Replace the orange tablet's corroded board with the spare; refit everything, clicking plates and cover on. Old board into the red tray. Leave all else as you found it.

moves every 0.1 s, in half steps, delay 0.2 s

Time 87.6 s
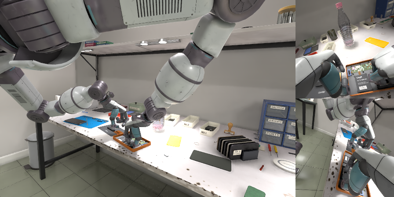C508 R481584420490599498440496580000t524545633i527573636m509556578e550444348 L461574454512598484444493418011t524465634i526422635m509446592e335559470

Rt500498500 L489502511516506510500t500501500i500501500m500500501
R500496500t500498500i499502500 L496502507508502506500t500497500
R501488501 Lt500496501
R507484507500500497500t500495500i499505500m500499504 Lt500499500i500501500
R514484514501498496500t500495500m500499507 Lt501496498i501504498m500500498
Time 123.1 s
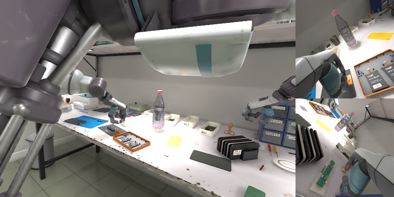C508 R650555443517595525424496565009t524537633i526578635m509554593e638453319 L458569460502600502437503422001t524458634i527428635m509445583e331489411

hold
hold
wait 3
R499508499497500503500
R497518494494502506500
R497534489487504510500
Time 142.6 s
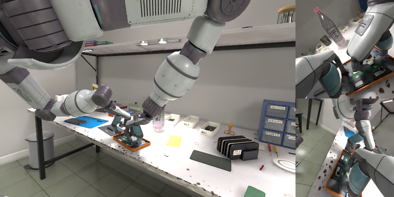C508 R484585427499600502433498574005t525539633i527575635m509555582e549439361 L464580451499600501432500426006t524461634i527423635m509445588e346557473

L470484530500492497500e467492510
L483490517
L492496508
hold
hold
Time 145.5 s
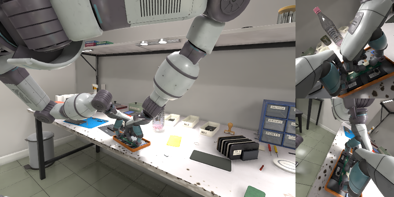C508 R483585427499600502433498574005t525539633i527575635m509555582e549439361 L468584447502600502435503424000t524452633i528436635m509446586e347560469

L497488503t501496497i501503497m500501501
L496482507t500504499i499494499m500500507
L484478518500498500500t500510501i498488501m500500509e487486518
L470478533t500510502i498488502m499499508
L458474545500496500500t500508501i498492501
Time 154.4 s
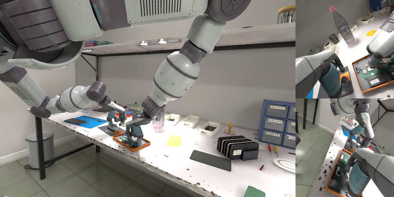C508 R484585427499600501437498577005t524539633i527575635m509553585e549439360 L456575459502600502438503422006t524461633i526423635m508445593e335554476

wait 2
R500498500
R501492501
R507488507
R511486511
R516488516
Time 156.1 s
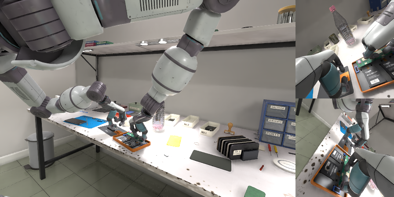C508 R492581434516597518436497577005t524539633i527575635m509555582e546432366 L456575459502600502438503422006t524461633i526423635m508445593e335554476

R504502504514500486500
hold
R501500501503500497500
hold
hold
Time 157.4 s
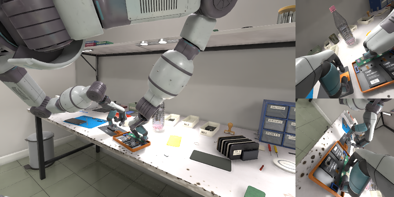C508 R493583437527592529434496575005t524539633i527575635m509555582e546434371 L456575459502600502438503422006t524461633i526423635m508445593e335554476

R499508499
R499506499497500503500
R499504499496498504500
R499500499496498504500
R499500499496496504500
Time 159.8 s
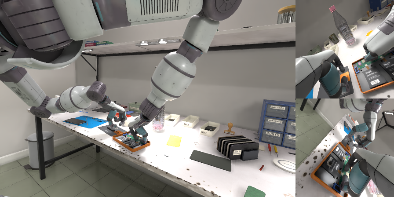C508 R492585436520595525430496572005t524539633i527575635m509555582e547437368 L456575459502600502438503422006t524461633i526423635m508445593e335554476

R496500501499500504500e500496503
R496500501496502504500e499498504
R499500501496502504500e500496500
R500500500496502504500e501502493
R500500500496502504500
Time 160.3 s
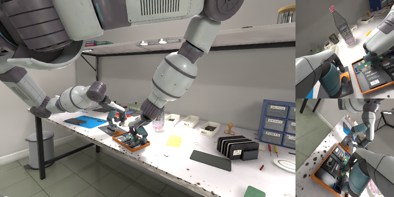C508 R491585436517596523431495572005t524539633i527575635m509555582e548437367 L456575459502600502438503422006t524461633i526423635m508445593e335554476

R500500500494502506500
R500500500494502506500
R500500497494502506500
R500502497496502504500
R500500500497500503500
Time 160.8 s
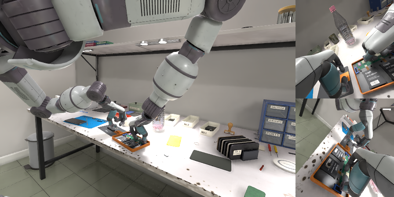C508 R491585436513597519432495574005t524539633i527575635m509555582e548438365 L456575459502600502438503422006t524461633i526423635m508445593e335554476

hold
hold
hold
hold
hold
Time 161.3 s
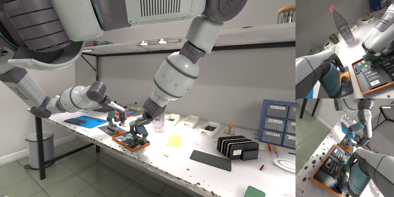C508 R491585435511598516433495574005t524539633i527575635m509555582e549438364 L456575459502600502438503422006t524461633i526423635m508445593e335554476

hold
R500500500501500499500
R500500500504500496500
R499500499506500494500
R499500499504498496500
R500500500503498497500
R499500501503500497500
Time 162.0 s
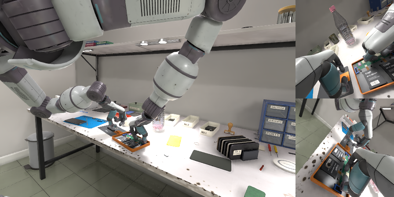C508 R491585436513597519433495574005t524539633i527575635m509555582e548438365 L456575459502600502438503422006t524461633i526423635m508445593e335554476

hold
R496500501499500501500
R499500501496500504500
R500500500496502504500
R499500499496502504500
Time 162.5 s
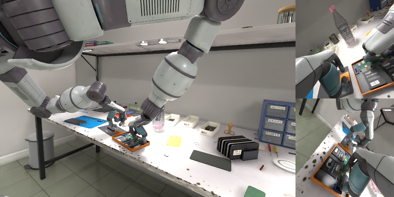C508 R491585436514597520432495573005t524539633i527575635m509555582e548438366 L456575459502600502438503422006t524461633i526423635m508445593e335554476

R499500499496502504500
hold
R500500500
hold
hold
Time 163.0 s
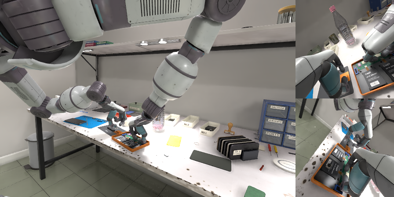C508 R490585435511598516433495575005t524539633i527575635m509555582e548438365 L456575459502600502438503422006t524461633i526423635m508445593e335554476

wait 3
R500500500497500503500
R501500501494498506500
R501502501493498507500
R500502500493500507500
R501502501492500508500
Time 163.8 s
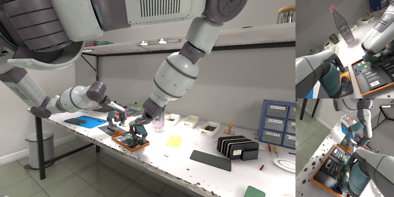C508 R490585436509599514433495574005t524539633i527575635m509555582e549439364 L456575459502600502438503422006t524461633i526423635m508445593e335554476

R500500503492500508500i501496498
R500502500493500507500
R500502500493500507500
R501502499493500507500
R500500500494500508500
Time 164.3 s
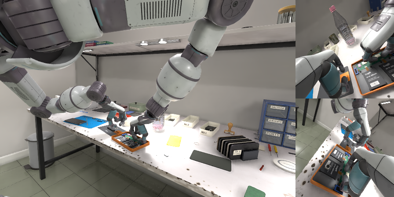C508 R490586435502600507433496574005t524539633i527575635m509555582e550442360 L456575459502600502438503422006t524461633i526423635m508445593e335554476

R500502500494500508500
R501502501492500508500
R501504501
R501504501497500503500
R500504500
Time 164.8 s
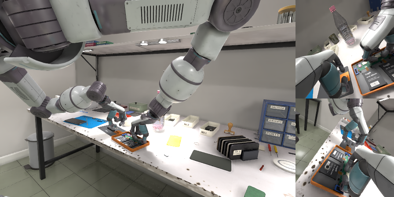C508 R490586435495600500433497575005t524539633i527575635m509555582e551446357 L456575459502600502438503422006t524461633i526423635m508445593e335554476

hold
hold
hold
hold
hold
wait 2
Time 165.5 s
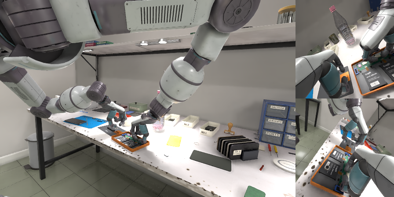C508 R490586435495600500434497575005t524539633i527574635m509555582e551447356 L456575459502600502438503422006t524461633i526423635m508445593e335554476

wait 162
R500502500t501503500i500497499
R500500500t500501500i500499500
Rt500499500i500501500
R500500500
R500494500t500498500
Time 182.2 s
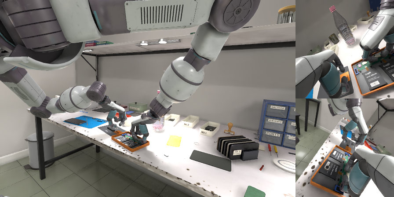C508 R490586435495600500434497575005t524539633i527574635m509555582e551447356 L456575459502600502438503422006t524461633i526423635m508445593e335554476

R500488500i500502500
R499480499t500499500i499503500m500500504
R497478494t500503500i499500500m500500511
R492482483500502500500i500498500m500500510
R486492469501502499500t501504499i501496499m500500503
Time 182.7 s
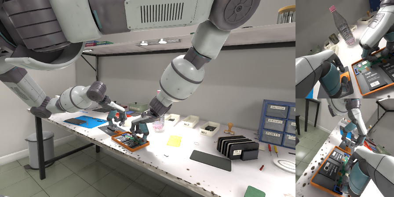C508 R490584435494600500434496575008t524537633i527577635m509554583e551445356 L456575459502600502438503422006t524461633i526423635m508445593e335554476

R482496465501504499500t500501500i500499500m500500502
R482498462501504499500t500501500
R482500462501504499500
R482500462503502500500
R479500462503502500500
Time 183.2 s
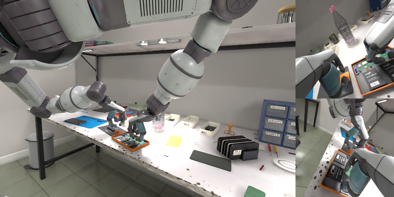C508 R486581428495600501436496576003t524541633i527575635m509554592e550440353 L456575459502600502438503422006t524461633i526423635m508445593e335554476

R479500462501504499500e497488497
R486500469e496484507
R489500477501502499500e497490503
hold
R497500494
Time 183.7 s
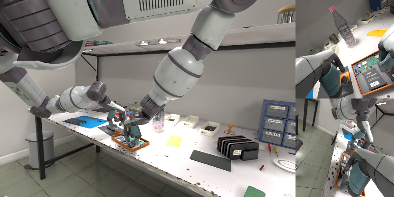C508 R481581418496600503438495578003t524541633i527575635m509554593e550438350 L456575459502600502438503422006t524461633i526423635m508445593e335554476

hold
hold
hold
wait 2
R499504507500502500500
R497508514500504500500
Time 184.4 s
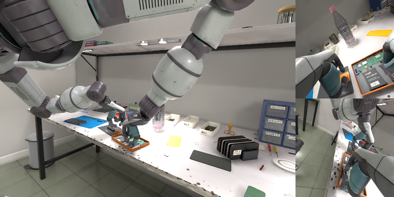C508 R480581417496600504438495578003t524541633i527575635m509554593e550437350 L456575459502600502438503422006t524461633i526423635m508445593e335554476

R496510518500504500500
R494512517500504500500
R497510511
R499510501
hold
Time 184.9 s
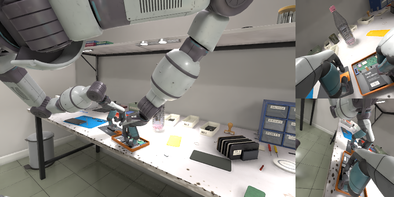C508 R480583421497600504440495580003t524541633i527575635m509554593e549438356 L456575459502600502438503422006t524461633i526423635m508445593e335554476

hold
hold
Rt500503500i500497500
Rt500505500i500495500
hold
Rt500504500i501495500
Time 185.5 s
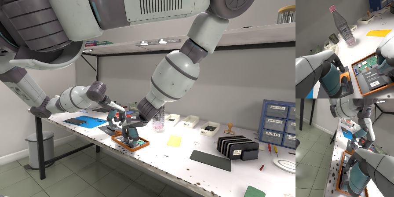C508 R480584420497600504441495580003t524541633i527575635m509554593e550439356 L456575459502600502438503422006t524461633i526423635m508445593e335554476

Rt500500499i500499499
Rt501503498i501496498m500500498
Rt501505496i501495496m500499496
Rt501506497
Rt501507497i501494497m500500496
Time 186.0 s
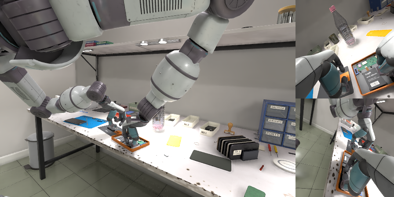C508 R480584420497600504441495580000t524543633i527572636m509554593e550439356 L456575459502600502438503422006t524461633i526423635m508445593e335554476

Rm500500496
R500498500m500500496
R501494501m500500496
R501490507
R503492514503500500500m500500496
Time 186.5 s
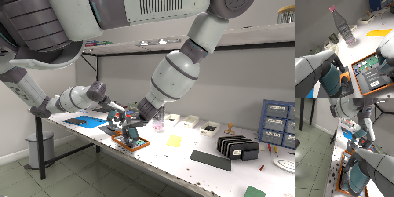C508 R480584420497600504441495580000t524544633i527572635m509554586e550439356 L456575459502600502438503422006t524461633i526423635m508445593e335554476

R506496525504500501500
R508498537507498501500m500501497
R511500542508498500500
R511500545508498500500
R510500544508498500500m500501498
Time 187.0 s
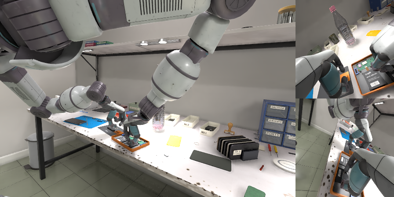C508 R481582426496600507440492580000t524544633i527572635m509554581e550440355 L456575459502600502438503422006t524461633i526423635m508445593e335554476

R510500544508498500500
R510500541508498500500
R510500541508498500500
R507502530508498500500
R504506518
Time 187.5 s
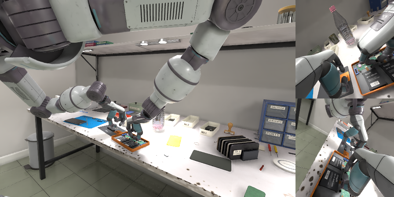C508 R483583437496599514438487578000t524544633i527572635m509555578e551447354 L456575459502600502438503422006t524461633i526423635m508445593e335554476

R501508507
hold
hold
hold
hold
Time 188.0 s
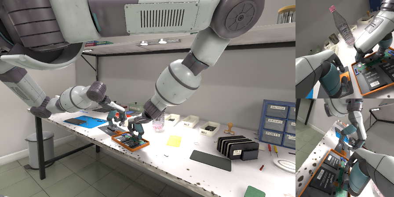C508 R484584442496598517438484577000t524544633i527572635m509555578e552452354 L456575459502600502438503422006t524461633i526423635m508445593e335554476

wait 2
R499500499499498496500e494478528
R497502500499498493500e492462548
R499504501497498492500
R499504501496498493500
R499504499
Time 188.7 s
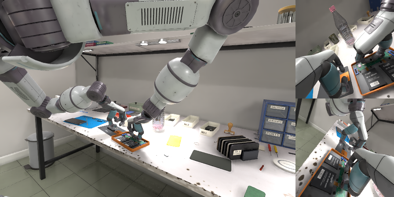C508 R484584442499599517437486576000t524544633i527572635m509555578e551448358 L456575459502600502438503422006t524461633i526423635m508445593e335554476

R500504497
hold
hold
R500502497
hold
